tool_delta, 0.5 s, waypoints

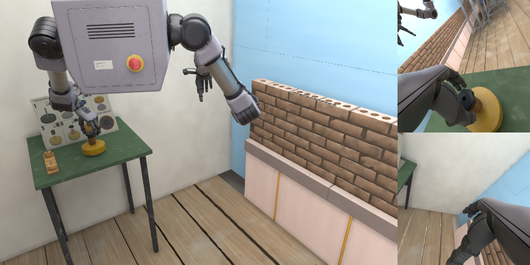R -6 448 1335, 1 100 4, -2 -4 100, 96, tips 15 -12 123, 26 105 124, 5 106 125, -16 106 122, -40 102 103. L -598 637 1344, 0 100 0, -93 0 37, 58, tips 15 -10 124, 24 -83 125, 5 -84 125, -11 -40 63, -27 -38 57. Base. Camera 1607, -2 44 90, 100 4 0

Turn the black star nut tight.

R500500500 L500498499499500409498t500500500i500500500m500501500r500500503l500500502
